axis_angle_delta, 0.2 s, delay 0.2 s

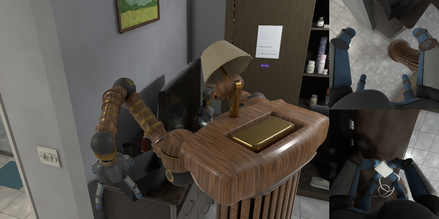R 809 -603 1148, 18 -9 -98, -98 4 -18, 43, tips 0 -33 178, 26 1 178, 0 30 178, -26 1 178. L 233 462 1480, 33 -23 -92, 33 -88 34, 195, tips 0 110 179, 110 0 179, 0 -110 179, -110 0 179. Camera -629 823 2220, 74 -53 -42, -60 -80 -4

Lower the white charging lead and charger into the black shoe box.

right position: -1.8 1.8 10.2; rotation: -0.45 -0.86 0.24 6.8; gripper: 2.9; thumb: 0.0 1.4 -0.7; index: -2.3 -0.1 -1.2; middle: 0.0 -2.1 -1.1; ring: 2.2 -0.1 -1.1
left position: -0.1 0.0 0.0
